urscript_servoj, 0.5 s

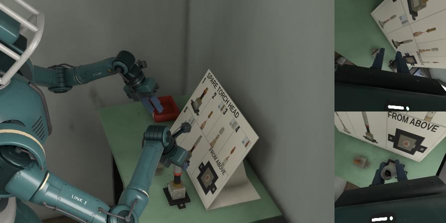R joints 52 17 -59 91 -140 76 23, 548 3 130, 43 31 -85, 58 -81 0, 26. L joints 41 40 -31 112 -135 94 -94, 522 223 201, 48 -10 -87, 61 -68 42, 30. Torso joints 441. Base. Camera 147 -1245 1239, 22 79 -57, 97 -26 2
servoj([0.9015, 0.2952, -1.0232, 1.5965, -2.4469, 1.3256, 0.4020]) # right
rq_move(194) # right
servoj([0.7074, 0.6969, -0.5489, 1.9594, -2.3558, 1.6446, -1.6441]) # left
rq_move(185) # left
set_torso([0.441])
set_base([0.000, 0.000, 0.0000])

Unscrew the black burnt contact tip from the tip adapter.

servoj([0.9214, 0.2955, -1.0149, 1.6207, -2.4336, 1.3588, 0.4135]) # right
rq_move(255) # right
servoj([0.7595, 0.6868, -0.5907, 1.9292, -2.3209, 1.6864, -1.7248]) # left
rq_move(199) # left
set_base([0.000, 0.000, 0.0002])
